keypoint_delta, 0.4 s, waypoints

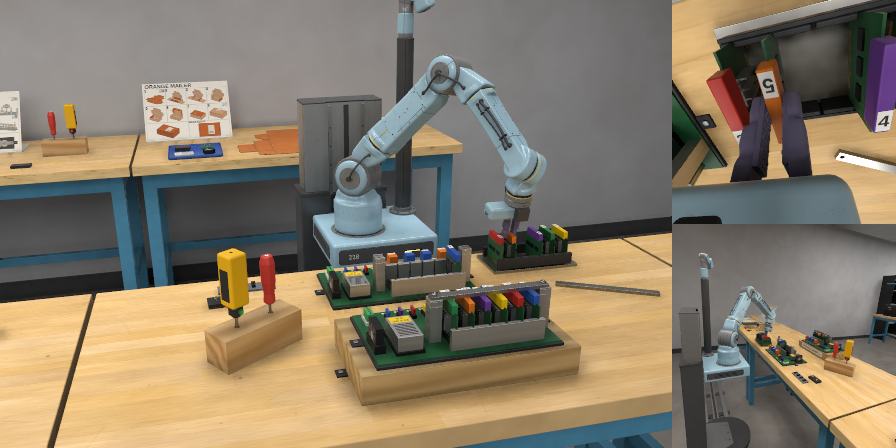R 443 598 1606, -5 97 22, 98 1 20, 11. Base. Camera 686, -1 33 94, 100 2 0

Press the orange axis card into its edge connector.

R490411495511500501490500497
